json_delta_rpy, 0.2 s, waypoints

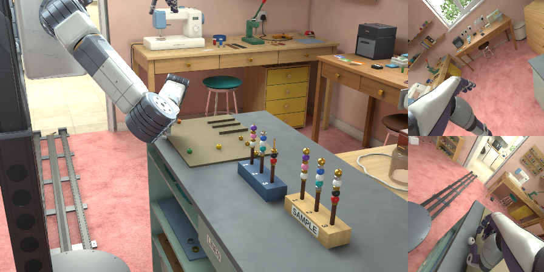R 367 -53 20, 1 0 -100, 2 100 0, 15, tips 17 26 106, 17 68 107, 6 44 74, -10 40 66, -21 39 59. L 500 375 385, 0 0 -100, -96 -29 0, 96, tips 15 12 123, 21 -106 124, 4 -106 125, -13 -107 122, -28 -104 102. Base. Camera -22 -1452 591, 33 87 -37, 93 -36 0

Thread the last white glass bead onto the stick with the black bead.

{"right": {"position": {"x": -0.4, "y": -0.9, "z": -6.0}, "rotation": {"roll": 0.2, "pitch": -0.1, "yaw": -0.5}, "grip": 0.16, "thumb": {"thumb_x": 0.0, "thumb_y": -0.8, "thumb_z": 0.0}, "index": {"index_x": -0.1, "index_y": -0.4, "index_z": -0.2}, "middle": {"middle_x": 0.0, "middle_y": -0.2, "middle_z": -0.8}, "ring": {"ring_x": 0.0, "ring_y": 0.0, "ring_z": 0.1}, "little": {"little_x": 0.7, "little_y": 0.0, "little_z": -0.3}}, "left": {"position": {"x": 0.1, "y": 0.0, "z": 0.0}, "rotation": {"roll": 0.0, "pitch": -0.1, "yaw": -0.2}}, "base": {"forward": 0.3, "left": 0.1, "turn_left": 0.0}}
